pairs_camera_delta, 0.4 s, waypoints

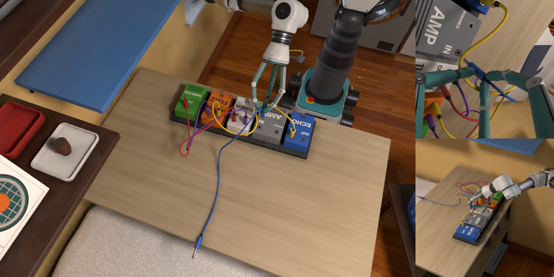R 175 -95 1123, -20 93 30, -29 24 -93, 16, tips 0 -24 200, 7 5 201, -9 4 201. Base. Camera 1842, -2 -53 -84

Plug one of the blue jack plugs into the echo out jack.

position x=+0 y=+4 z=+11 rotation rx=-0.3 ry=-1.2 rz=+0.3 grip=-15 thumb thumb_x=+0 thumb_y=+0 thumb_z=+0 index index_x=-10 index_y=-1 index_z=-3 middle middle_x=+9 middle_y=-1 middle_z=-3 | base forward=-1 left=+1 turn_left=+0.0
